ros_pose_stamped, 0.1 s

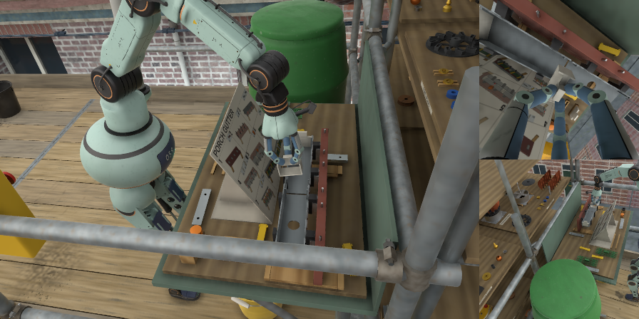R 545 -214 245, 15 0 -99, 0 -100 0, 16, tips 0 -13 148, 15 10 148, -14 10 148. Base. Camera 622 -947 879, -21 73 -65, 98 18 -11
pose: {position: {x: 0.5453, y: -0.2144, z: 0.2450}, orientation: {x: -0.997, y: 0.001, z: -0.075, w: 0.000}}
gripper: {position: 0.0157}
thumb: {thumb_x: 0.0000, thumb_y: -0.0126, thumb_z: 0.1485}
index: {index_x: 0.0147, index_y: 0.0098, index_z: 0.1482}
middle: {middle_x: -0.0143, middle_y: 0.0099, middle_z: 0.1483}
base: {forward: 0.0000, left: 0.0000, turn_left: 0.000}

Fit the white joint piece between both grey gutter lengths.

pose: {position: {x: 0.5638, y: -0.2273, z: 0.2303}, orientation: {x: -0.996, y: 0.003, z: -0.084, w: -0.003}}
gripper: {position: 0.0007}
thumb: {thumb_x: 0.0000, thumb_y: 0.0000, thumb_z: 0.1426}
index: {index_x: 0.0093, index_y: 0.0031, index_z: 0.1452}
middle: {middle_x: -0.0088, middle_y: 0.0026, middle_z: 0.1452}
base: {forward: 0.0000, left: 0.0002, turn_left: 0.000}
